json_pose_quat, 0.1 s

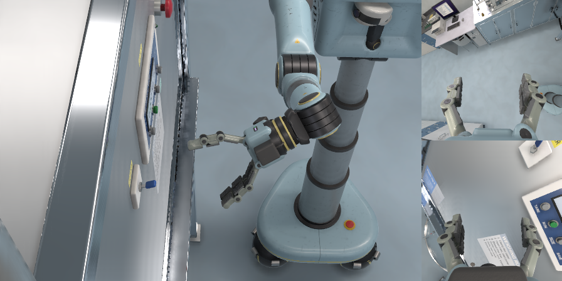R 701 -430 1615, 34 -86 -37, -41 -49 77, 104. L 254 497 1679, 65 21 -73, -14 -91 -39, 104. Camera 1312 -397 2590, -58 -2 -82, -3 100 0
{"right": {"position": [0.701, -0.430, 1.615], "rotation": [0.496, 0.822, -0.093, 0.262], "gripper": 0.104}, "left": {"position": [0.254, 0.497, 1.679], "rotation": [0.164, -0.920, 0.136, -0.328], "gripper": 0.104}}

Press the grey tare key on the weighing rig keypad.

{"right": {"position": [0.704, -0.455, 1.641], "rotation": [0.519, 0.802, -0.093, 0.279]}}
